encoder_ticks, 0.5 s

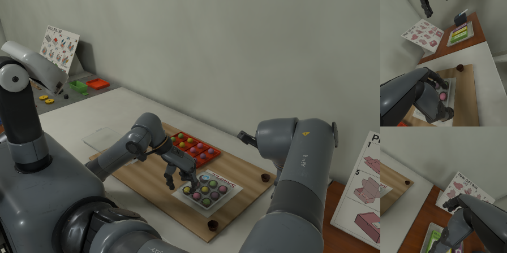R joints 55 118 -42 117 -82 61 -146, 481 -326 242, -1 0 -100, 99 -13 -1, 96, tips 17 -13 122, 29 106 123, 6 107 125, -18 107 121. L joints 23 22 -33 135 35 -97 11, 441 9 86, -1 1 -100, -62 78 1, 29, tips 16 -15 124, 26 -78 125, 6 -44 75, -13 -41 66. Torso joints 536. Camera -87 -590 750, 60 63 -49, 72 -69 -1
2672,3386,1569,3379,1120,2747,384,96,17,-13,122,29,106,123,6,107,125,-18,107,121,2312,2297,1673,3579,2449,941,2178,29,16,-15,124,26,-78,125,6,-44,75,-13,-41,66,536

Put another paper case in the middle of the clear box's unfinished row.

2672,3385,1570,3378,1121,2749,384,96,17,-13,122,29,106,124,6,107,125,-18,107,121,2448,2198,1536,3417,2448,1020,2186,29,16,-15,124,26,-77,125,6,-44,75,-13,-41,66,535
